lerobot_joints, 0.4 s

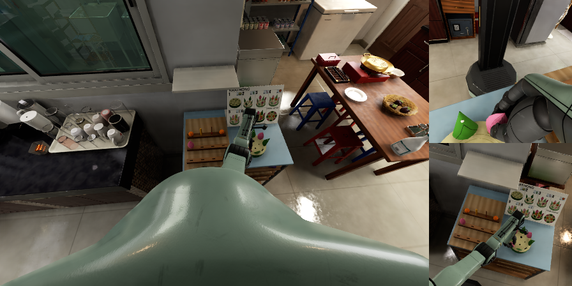R joints 25 38 44 -7 -106 -152, 535 -281 83, -2 -42 -91, -68 67 -29, 2, tips 20 46 149, 31 67 150, 8 67 150, -14 51 68. Torso joints 789. Camera 97 -6 952, 50 -4 -86, -8 -100 0
{"j1.pos": 24.7, "j2.pos": 38.2, "j3.pos": 43.7, "j4.pos": -6.7, "j5.pos": -106.5, "j6.pos": -152.2, "grip.pos": 2, "thumb_x.pos": 20.1, "thumb_y.pos": 46.0, "thumb_z.pos": 148.8, "index_x.pos": 30.5, "index_y.pos": 67.4, "index_z.pos": 149.9, "middle_x.pos": 7.9, "middle_y.pos": 66.6, "middle_z.pos": 150.2, "ring_x.pos": -13.8, "ring_y.pos": 51.3, "ring_z.pos": 67.6, "t1.pos": 788.6}

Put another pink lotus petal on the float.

{"j1.pos": 24.7, "j2.pos": 38.9, "j3.pos": 40.5, "j4.pos": -6.6, "j5.pos": -104.0, "j6.pos": -151.9, "grip.pos": 0, "thumb_x.pos": 22.0, "thumb_y.pos": 61.6, "thumb_z.pos": 143.7, "index_x.pos": 29.0, "index_y.pos": 59.5, "index_z.pos": 147.0, "middle_x.pos": 7.4, "middle_y.pos": 59.1, "middle_z.pos": 146.9, "ring_x.pos": -13.7, "ring_y.pos": 51.4, "ring_z.pos": 67.5, "t1.pos": 788.6}
